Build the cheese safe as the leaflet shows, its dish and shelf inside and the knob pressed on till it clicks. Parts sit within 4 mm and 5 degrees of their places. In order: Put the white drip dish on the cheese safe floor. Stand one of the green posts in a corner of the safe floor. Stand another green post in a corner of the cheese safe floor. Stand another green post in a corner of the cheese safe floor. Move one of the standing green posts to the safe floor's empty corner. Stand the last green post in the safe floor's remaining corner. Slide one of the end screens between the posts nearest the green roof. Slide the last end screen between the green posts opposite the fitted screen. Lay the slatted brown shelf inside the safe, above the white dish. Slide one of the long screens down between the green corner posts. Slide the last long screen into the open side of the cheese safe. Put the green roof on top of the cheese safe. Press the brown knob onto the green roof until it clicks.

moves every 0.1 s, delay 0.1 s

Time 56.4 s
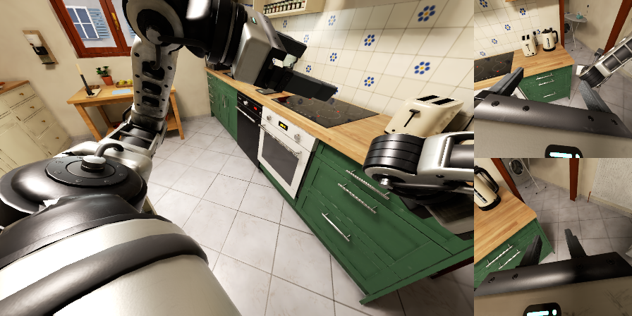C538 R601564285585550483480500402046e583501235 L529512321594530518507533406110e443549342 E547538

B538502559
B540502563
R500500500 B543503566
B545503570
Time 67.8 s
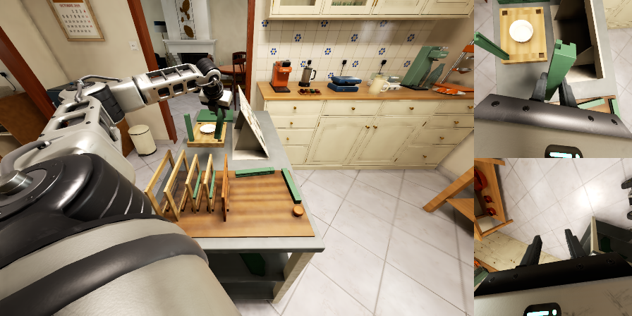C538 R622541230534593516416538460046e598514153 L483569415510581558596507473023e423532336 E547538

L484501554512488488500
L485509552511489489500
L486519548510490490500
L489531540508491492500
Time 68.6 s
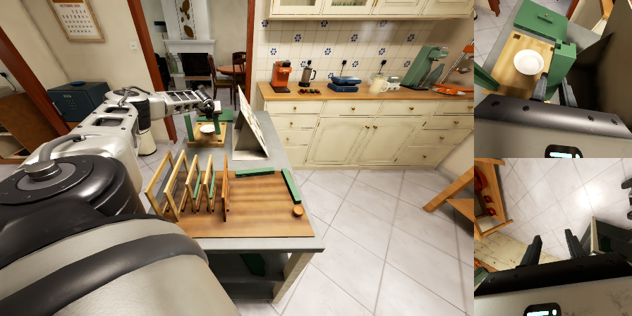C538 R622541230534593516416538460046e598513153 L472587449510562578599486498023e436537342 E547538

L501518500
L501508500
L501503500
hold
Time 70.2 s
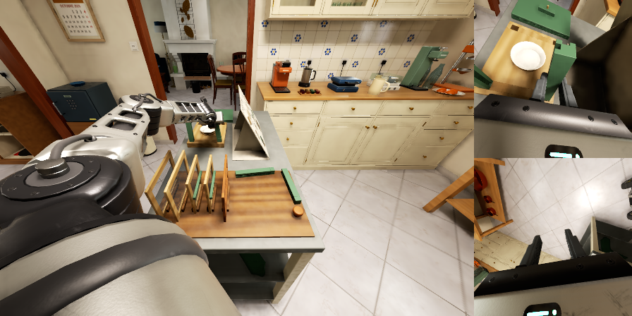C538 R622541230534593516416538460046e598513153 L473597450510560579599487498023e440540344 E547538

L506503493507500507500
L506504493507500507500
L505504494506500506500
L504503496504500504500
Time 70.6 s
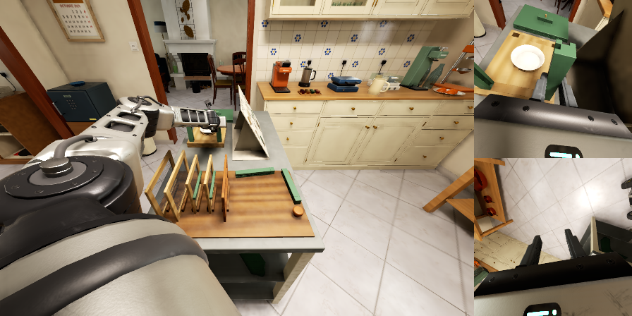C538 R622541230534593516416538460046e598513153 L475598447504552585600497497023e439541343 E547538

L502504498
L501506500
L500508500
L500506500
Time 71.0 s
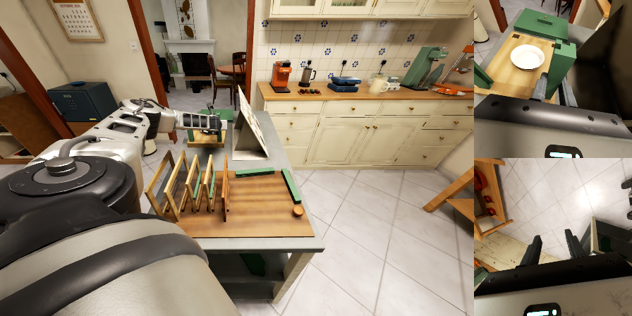C538 R622541230534593516416538460046e598513153 L476600446503551586600500497023e439542343 E547538

L501503500
hold
hold
hold
L500501500500500500523
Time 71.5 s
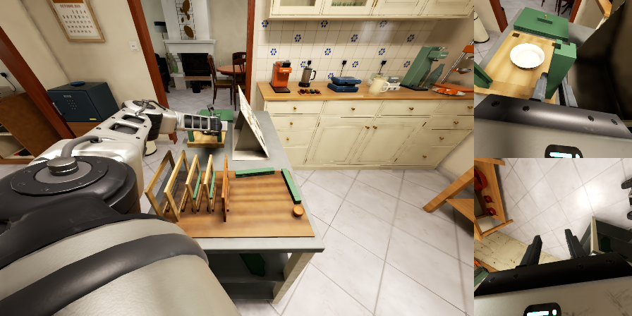C538 R622541230534593516416538460046e598513153 L476601446503550586600500497023e440543343 E547538

hold
hold
hold
hold
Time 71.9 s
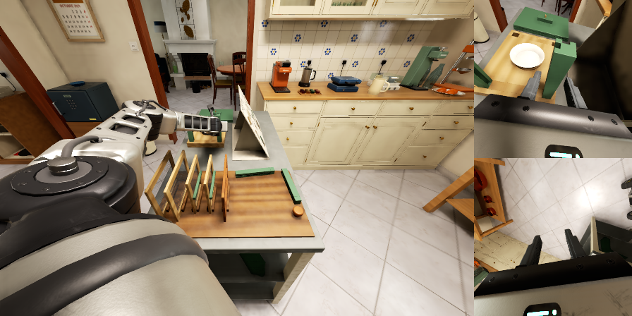C538 R622541230534593516416538460046e598513153 L476601446503550586600500497046e440543343 E547538

hold
hold
hold
hold
hold
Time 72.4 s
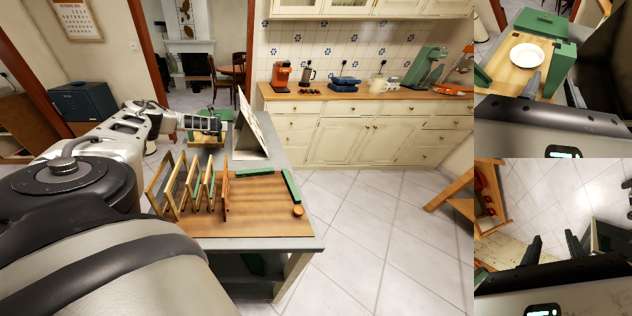C538 R622541230534593516416538460046e598513153 L476601446503550586600500497046e440543343 E547538

hold
hold
L500497493
L500493485
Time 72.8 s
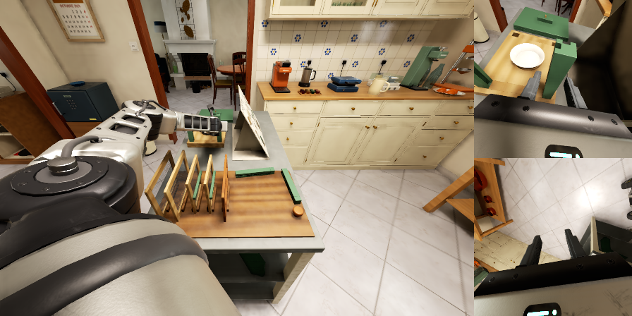C538 R622541230534593516416538460046e598513153 L476601446503550586600500497046e440543343 E547538

L501488472
L504485460498500500500
L514490454495500500500
L525499454492499500500
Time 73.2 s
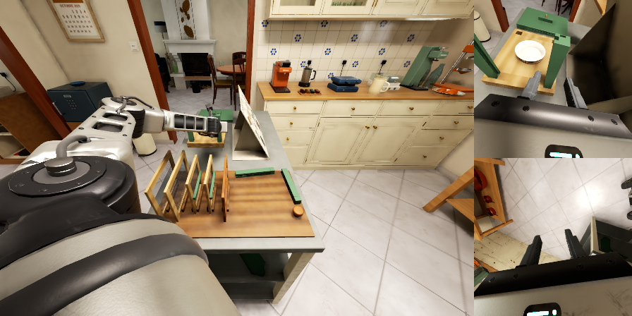C538 R622541230534593516416538460046e598513153 L476597435502551586600500497046e430540339 E547538

L534508457489499501500
L539513461488500502500e518498510
L542514463487500503500
L544513465487499503500
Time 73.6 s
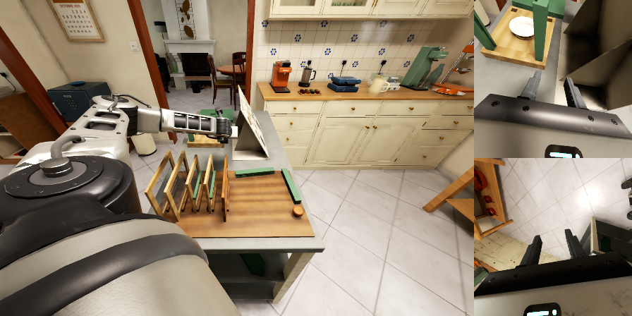C538 R622541230534593516416538460046e598513153 L489599416501563578600501498046e430538340 E547538

L544512466487499504500
L544509466487499503500
L544504465486498502500
L545501465484498501500
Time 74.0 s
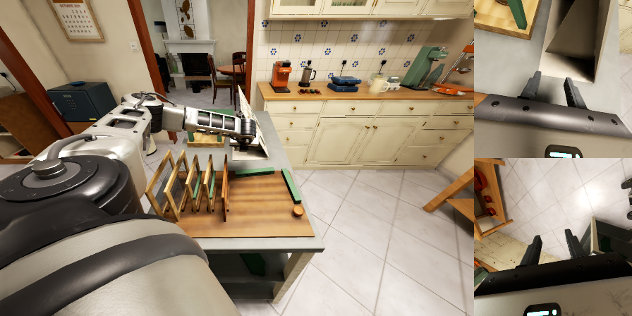C538 R622541230534593516416538460046e598513153 L508603401496576564600506498046e444539345 E547538

L546499465483498500500e539498505
L545498465481497498500e539498503
L546499466479496496500e541500501
L547501466478496495500e540504498
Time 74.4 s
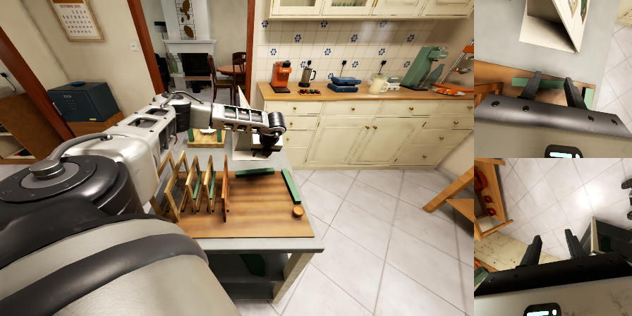C538 R622541230534593516416538460046e598514153 L527604385494590543600506501046e461540347 E547538

L548505466478497495500e541506495
L546511468478498496500
L536518475483498497500
L524522483489499498500
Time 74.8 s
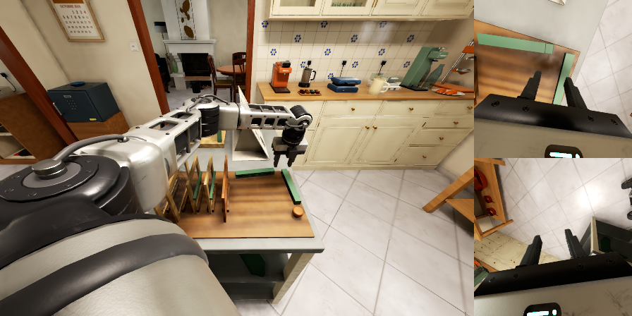C538 R622542230534593516416538460046e598514153 L548606370498599511600501504046e480543344 E547538

L512521492494499499500
L504515498
L500507501
L499502500
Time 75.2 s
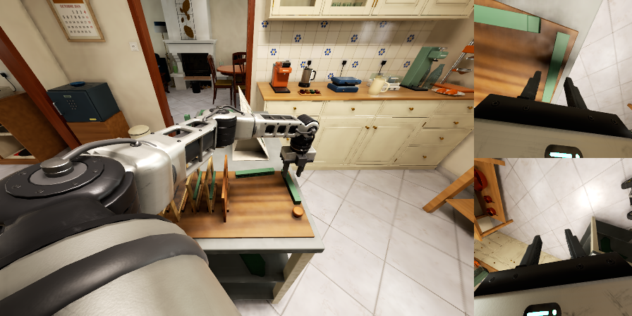C538 R622542230534593516416538460046e598514153 L554614365500600499600500506046e487547341 E547538

hold
hold
L500505501
L500511501
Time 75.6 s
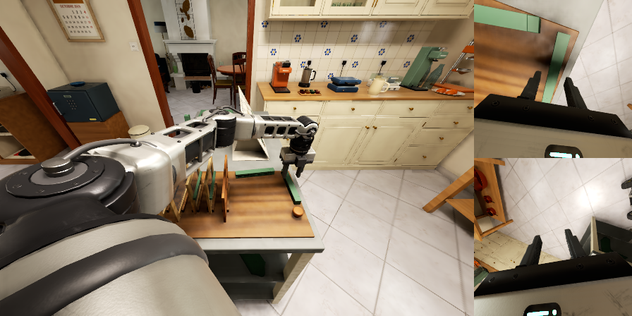C538 R622542230534593516416538460046e598514153 L554615365500600500600500506046e487548341 E547538

L501518500501501500500
L501523501
L501523501
L501518501
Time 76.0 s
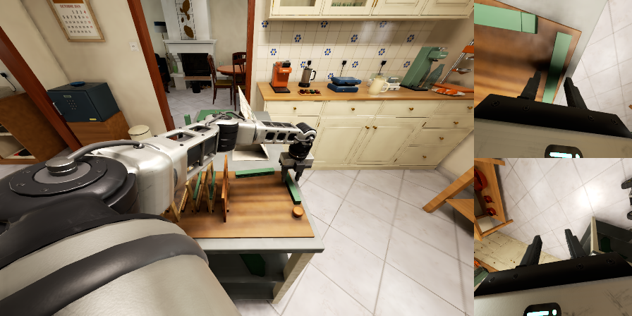C538 R622542230534593516416538460046e598514153 L554622366500600501600500505046e489551340 E547538

L501510500
L500504500
hold
hold
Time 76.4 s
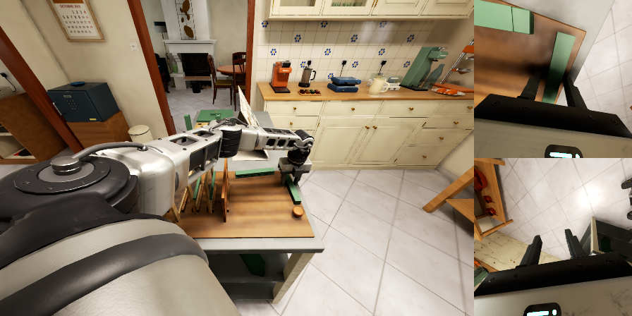C538 R622542230534593516416538460046e598514153 L555627366500600501600500505046e490553339 E547538

L500500500500500500460
L500500500500500500460
L500500500500500500465
hold
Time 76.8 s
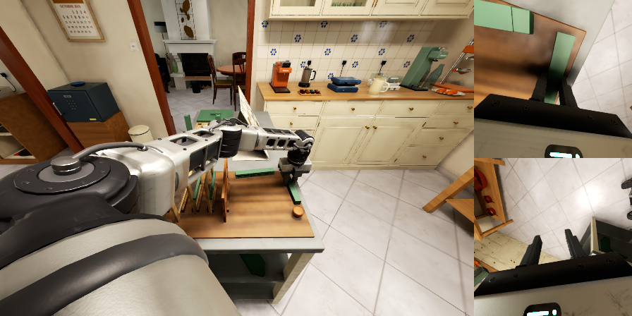C538 R622542230534593516416538460046e598514153 L555627366500600501600500505023e490553339 E547538

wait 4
L500493500
L500485499
L498472496
L496462492
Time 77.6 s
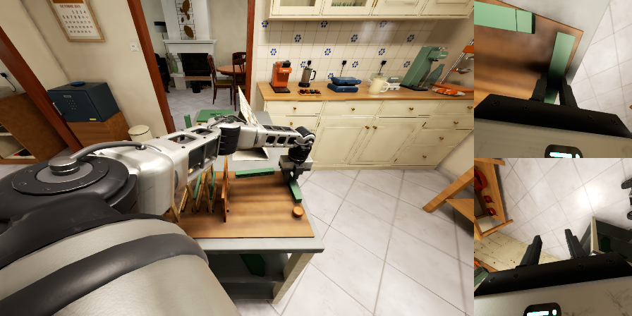C538 R622542230534593516416538460046e598514153 L554623365500600501600500505023e489552339 E547538

L494455487
L493453484
L493452483
L493452482
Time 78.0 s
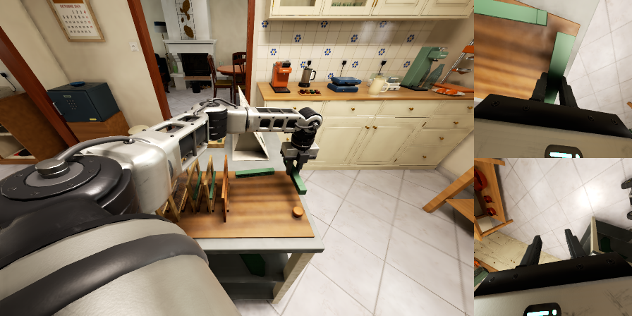C538 R622542230534593516416538460046e598514153 L552603360500600501600500505023e482544344 E547538

L492453482
L492453482
L493453483
L493455483
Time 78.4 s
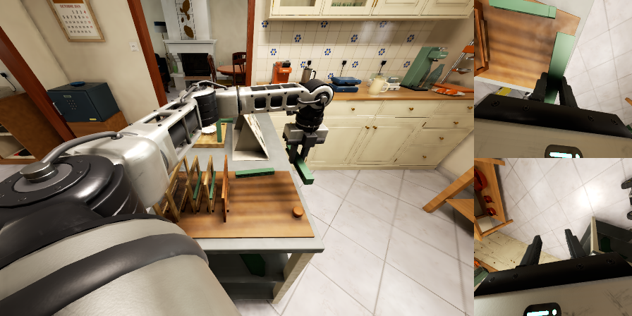C538 R622542230534593516416538460046e598514153 L548583352500600501600500505023e477535345 E547538

L494460485
L495468488
L496478492
L497488495
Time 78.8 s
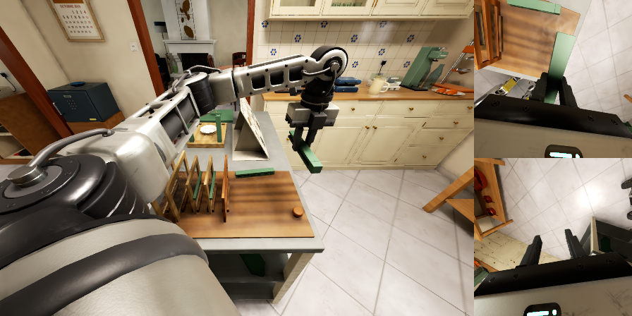C538 R622542230534593516416538460046e598514153 L546567346500600501600500505023e475529346 E547538

L499494498
hold
hold
hold
E495500
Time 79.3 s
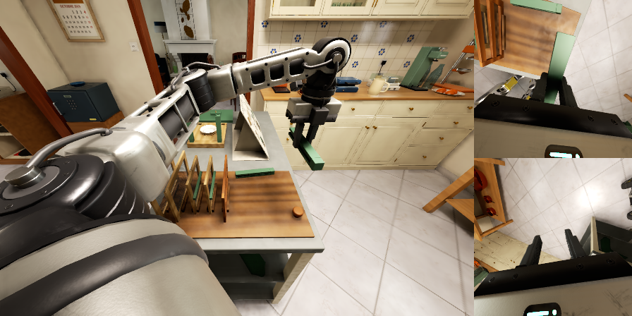C538 R622542230534593516416538460046e598514153 L545565345500600501600500505023e475527346 E547538

E480498
E457495
E430491
E404488
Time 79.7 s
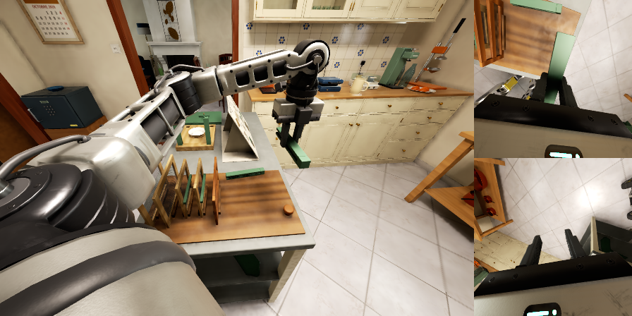C537 R621542243532593520421538452046e606514164 L533565350500600501599500516023e463527342 E541537

E379485
E359482
E342480
E331479
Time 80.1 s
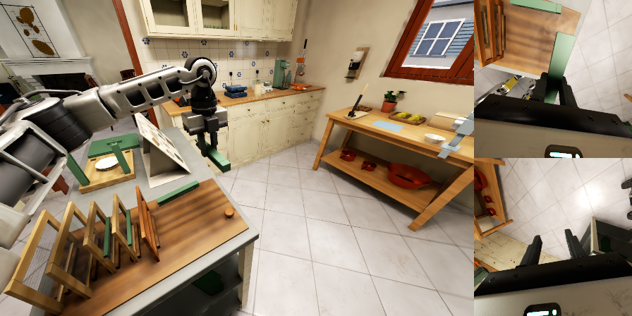C533 R598543303518593533456538419046e624515226 L468566351500600501578500563023e411529310 E511534

E325478
E325478
E330479
E341480
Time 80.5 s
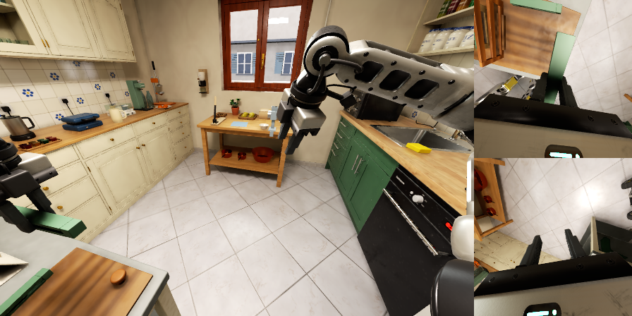C528 R520545351491593537523538410046e591517313 L393568297499600500514500599023e379531228 E468528

E356482
E376484
E399487
E426491
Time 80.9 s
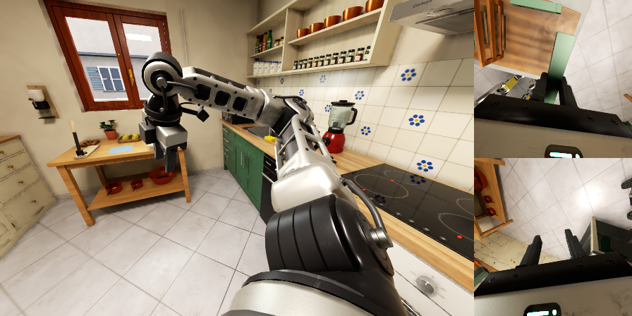C523 R445547341471593524571538440046e525519352 L372570223499600500454500589023e401532160 E432524

E455495
hold
hold
hold
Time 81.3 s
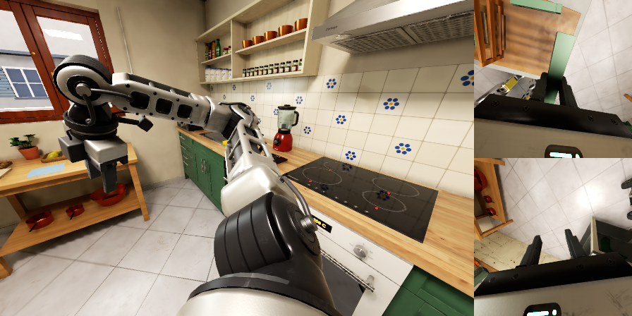C522 R423547328467593518581538456046e500520355 L376570198499600500437500578023e417533142 E421522

hold
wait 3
B496500505
B487500515
B475499529
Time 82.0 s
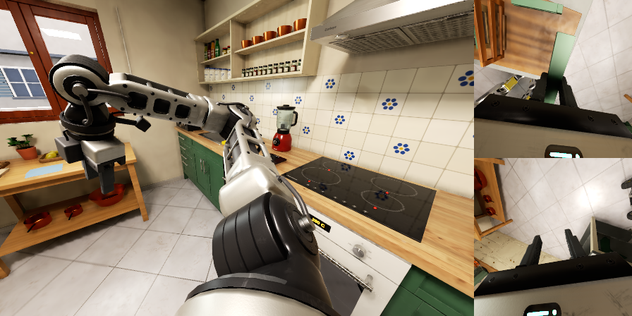C522 R423548328467593518582538456046e500519354 L376571198500600499436500577023e417533142 E420522

R502498498 L503499498 B464499541
B455498552
B448497561
R500500499 B442496568
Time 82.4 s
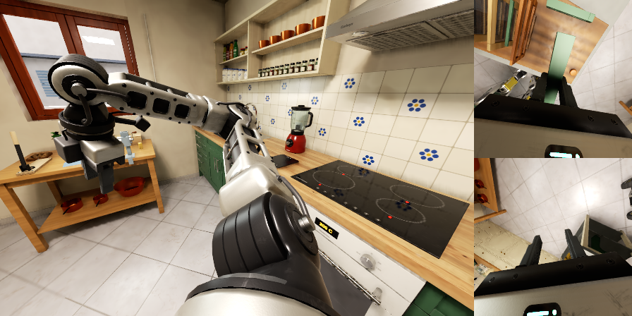C522 R423547328467593518582538456046e499519355 L376571197500600500436500577023e413533144 E420522

L501499500 B437496573
B435496575
B435496576
B437495574
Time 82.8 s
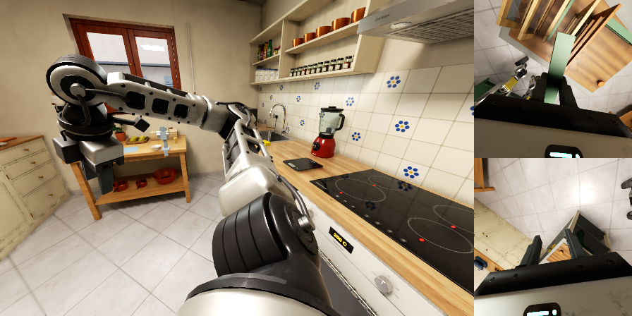C522 R422547327467593518582538456046e499519356 L376571197499600500436500577023e412533144 E420522

B441496570
B447497563
B454497554
R499501501 B462498544
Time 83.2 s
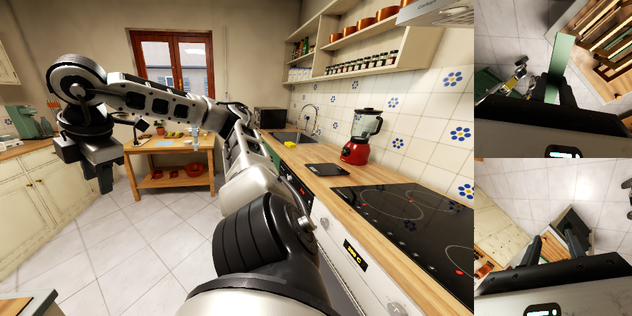C522 R422547327467593518582538456046e498519355 L376570197499600500436500577023e413533143 E420522

R500501502 L499500502 B472499532
B484500520
B494500508
R499501502 L498501502
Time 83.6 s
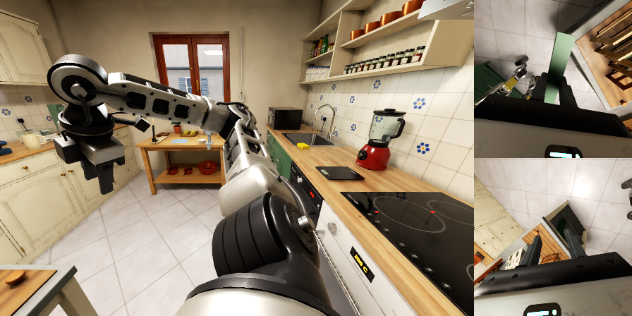C522 R422547328467593518582538456046e498519355 L376570197499600500436500577023e417533141 E420522

B500500500
B498500503
B496500504
B495500505
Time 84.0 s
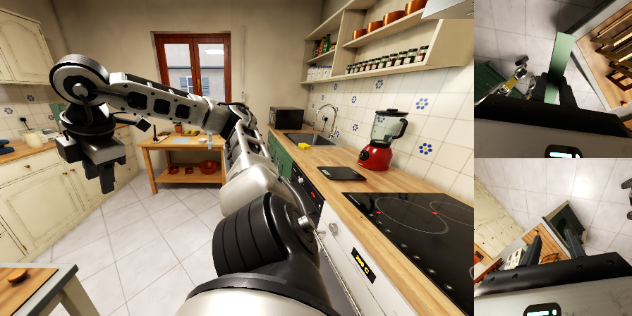C522 R423547328467593518582538456046e499520355 L376571198500600499436500577023e417533142 E420522

B494500506
B494500507
B493500508
B492500509
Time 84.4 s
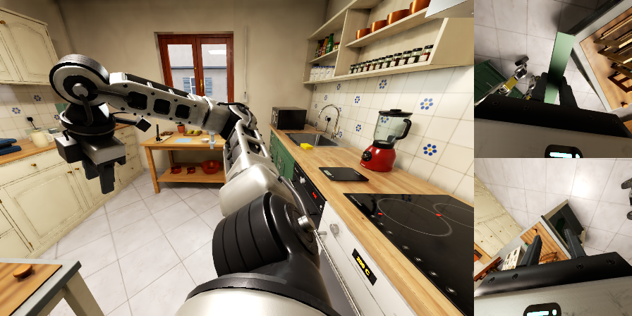C522 R423547328467593518582538456046e499520355 L376571198499600500436500577023e417533142 E420522

B492500510
R500500500 B492500510
B491500510
B490500511
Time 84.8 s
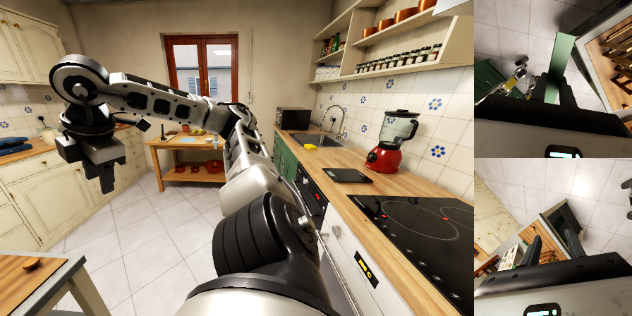C522 R423547328467593518582538456046e499520355 L376571198499600500436500577023e417533142 E420522

B490500512
B490500512
B489500512
B489500513
